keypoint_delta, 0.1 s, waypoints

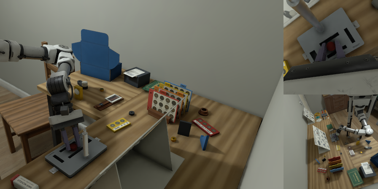R -202 573 631, 30 85 -42, -81 0 -59, 27. Base. Camera 606, 4 48 88, 100 -9 0

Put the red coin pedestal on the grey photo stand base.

R500502500510500508491500493 B500500500
